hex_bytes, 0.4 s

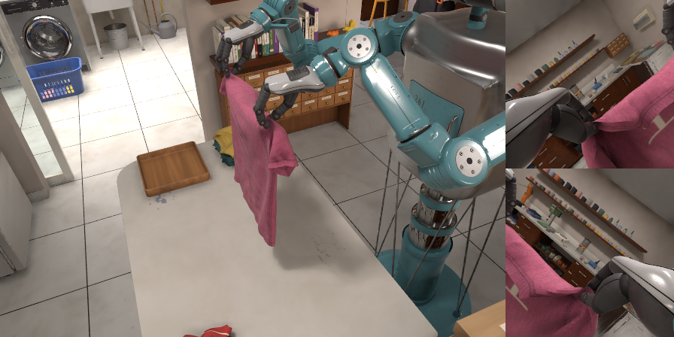R -85 417 947, -30 92 -27, -83 -39 -41, 0, tips 16 43 122, 17 57 125, 4 53 123. L 3 421 706, -39 92 2, 90 38 22, 0, tips 16 -45 122, 17 -58 125, 3 -52 123. Base. Camera 899, -4 61 79, 100 7 0

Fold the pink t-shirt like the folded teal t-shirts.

800800800800800800FFF800800800800800800800800800800800800800800800FFF800800800800800800800800800800800800
